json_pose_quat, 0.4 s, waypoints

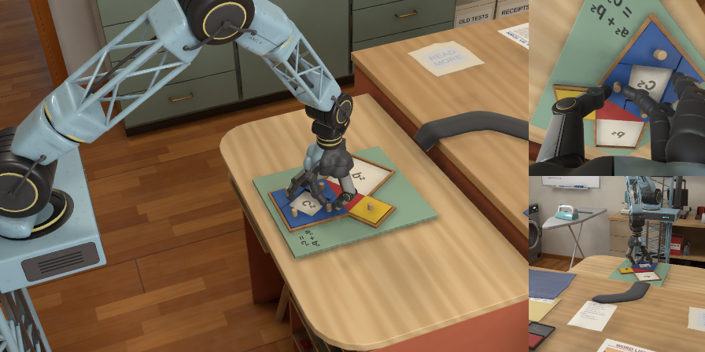R 729 62 843, 0 1 -100, -57 82 1, 17, tips 0 -21 175, 30 97 175, 0 19 177, -30 98 175. Camera 204 -1175 1945, 22 77 -60, 94 -33 -7
{"arm": {"position": [0.729, 0.062, 0.843], "rotation": [0.000, 0.297, -0.955, -0.007], "gripper": 0.017, "thumb": [0.000, -0.021, 0.175], "index": [0.030, 0.097, 0.175], "middle": [0.000, 0.019, 0.177], "ring": [-0.030, 0.098, 0.175]}}

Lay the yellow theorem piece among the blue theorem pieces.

{"arm": {"position": [0.746, 0.055, 0.866], "gripper": 0.038, "thumb": [0.000, -0.032, 0.176], "index": [0.030, 0.122, 0.158], "middle": [0.000, 0.029, 0.178], "ring": [-0.030, 0.123, 0.158]}}
